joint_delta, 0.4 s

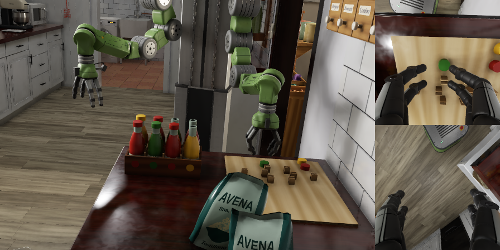R joints 24 -31 84 56 127 139 42, 418 -350 164, 0 0 -100, 49 87 0, 126, tips 18 -74 147, 18 74 147, -18 74 147, -18 -74 147. L joints 26 -9 39 76 131 134 29, 433 370 73, 0 0 -100, -25 97 0, 44, tips 18 30 147, 18 -30 146, -18 -30 146, -18 30 146. Torso joints 835. Base. Camera 1736 460 604, -91 -26 -33, -30 95 6

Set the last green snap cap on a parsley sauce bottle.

Ri500500500m500500500r500500500 L527503476499524459499499t500500500i500499500m500499500r500500500 B500500500
